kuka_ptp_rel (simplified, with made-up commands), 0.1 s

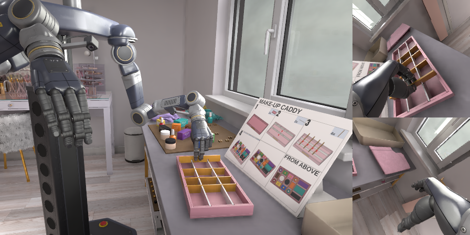R joints 81 68 -65 127 54 -100 48, 401 -331 1013, 0 0 -100, 94 -34 0, 96, tips 15 -12 123, 21 106 124, 4 106 125, -13 107 122, -28 104 102. L joints 46 19 -46 93 46 -79 -53, 478 153 793, 6 -5 -100, -56 83 -8, 0, tips 14 -40 124, 24 -54 125, 6 -54 125, -10 -43 56, -22 -42 51. Torso joints 559. Base. Camera 762 -610 1143, -43 87 -24, 89 45 2

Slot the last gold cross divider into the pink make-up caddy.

L: PTP_REL {A1 0.21, A2 -0.15, A3 0.04, A4 -0.26, A5 0.04, A6 0.10, A7 -0.48}
